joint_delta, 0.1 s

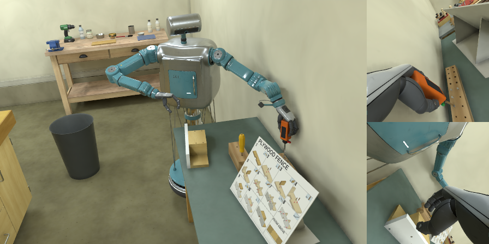R joints 78 42 -96 121 101 -18 -59, 356 31 183, 25 52 -81, -36 83 43, 40, tips 15 20 125, 21 74 125, 4 75 125. L joints 43 61 -7 62 29 -75 39, 485 714 197, 3 3 -100, -49 -87 -4, 36, tips 16 -21 124, 21 -72 125, 4 -72 125. Torso joints 331. Base. Camera 1959 852 1055, -79 -38 -47, -39 92 -8

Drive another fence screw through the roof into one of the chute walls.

R500499500500500500501501t500500500i500500500m500499500 L501498499497499501499485t502477494i499515497m500508498 B500500500
